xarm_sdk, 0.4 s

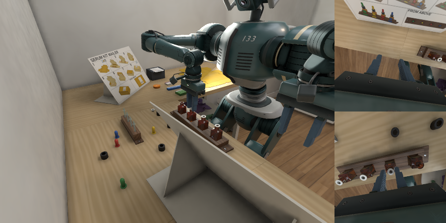R 298 -36 95, 1 0 -100, 0 -100 0, 26. L 292 362 194, 1 0 -100, 0 -100 0, 47. Base. Camera 708 501 454, -41 -77 -49, -87 49 -4
right.set_servo_cartesian([297.8, -36.1, 94.6, -179.9, -0.5, -0.1])
right.set_gripper_position(198)
left.set_servo_cartesian([291.9, 361.8, 193.7, -179.9, -0.5, 0.3])
left.set_gripper_position(366)
base.move(0.0, 0.0, 0.0)

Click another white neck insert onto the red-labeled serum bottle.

right.set_servo_cartesian([297.8, -36.2, 93.9, -179.8, -0.5, -0.1])
right.set_gripper_position(113)
left.set_servo_cartesian([291.9, 361.8, 193.5, -179.9, -0.5, 0.3])
